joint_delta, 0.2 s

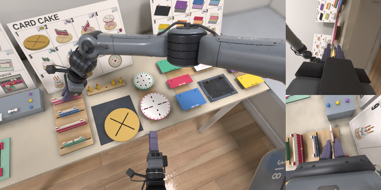R joints 63 5 -71 38 -50 -4 -136, 671 20 41, 27 51 -82, 89 -46 0, 14. L joints -16 18 -54 94 9 19 -90, 298 -101 18, 67 -74 0, 0 0 -100, 20. Torso joints 539. Base. Camera 231 82 646, 30 -41 -86, -75 -65 5

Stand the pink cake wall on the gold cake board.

R499498499495502502498500 B500500500
